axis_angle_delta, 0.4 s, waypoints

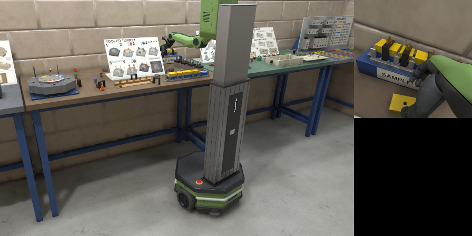R 722 -91 945, 9 30 -95, 96 -28 0, 54, tips 16 12 124, 24 81 125, 7 81 125, -10 41 66. Base. Camera -1196 1392 1472, 68 -60 -41, -65 -76 3

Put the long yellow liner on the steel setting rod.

position: 0.3 0.3 -5.5; rotation: -0.52 0.34 0.78 0.7; gripper: 5.5; thumb: 0.0 0.0 0.0; index: 0.0 0.0 0.0; middle: 0.0 0.0 0.0; ring: 0.0 0.0 0.0
base: 0.0 0.0 0.0
